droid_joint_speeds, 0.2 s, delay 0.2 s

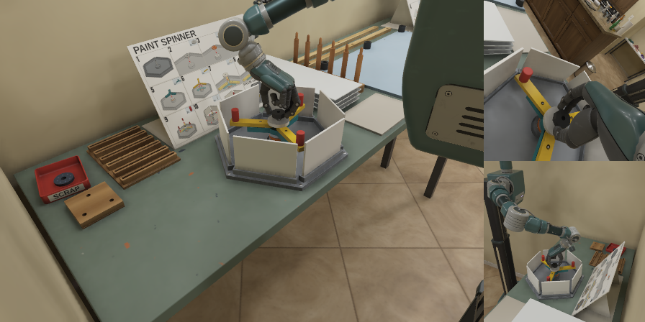R joints 79 48 -106 83 96 -100 -164, 447 -299 105, 0 1 -100, -95 -32 0, 31, tips 15 23 124, 24 68 126, 6 71 126, -10 40 66, -22 39 59. Torso joints 860. Base. Camera 69 386 529, 48 -64 -60, -82 -57 -5

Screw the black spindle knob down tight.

[-0.21, 0.27, 0.32, -0.27, 0.73, 0.36, 1.23, 0.86, 0.002, 0.006, -0.001, 0.003, -0.009, -0.003, -0.004, -0.005, -0.002, 0.000, 0.000, -0.009, 0.000, 0.000, 0.000, -0.001, 0.000, 0.000, 0.00]
